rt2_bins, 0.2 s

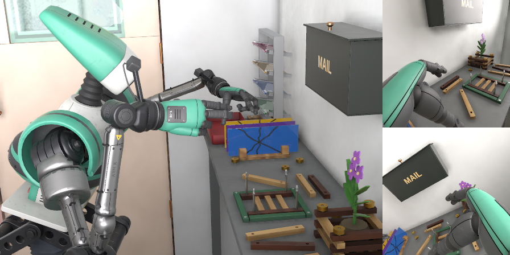R 454 -218 339, 25 90 -35, 97 -24 9, 96, tips 15 -12 123, 24 105 124, 6 106 125, -10 40 67, -22 39 60. L 524 318 178, 11 -70 -71, -86 30 -42, 96, tips 15 12 123, 24 -105 124, 6 -106 125, -10 -40 66, -21 -39 60. Base. Camera 552 -1305 641, -11 95 -29, 99 10 -4

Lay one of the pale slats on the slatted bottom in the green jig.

0 131 127 115 114 125 141 0 128 128 128 128 128 128 128 128 128 128 128 128 128 128 128 128 128 128 128 128 128 0 128 128 128 128 128 128 128 128 128 128 128 128 128 128 128 128 128 128
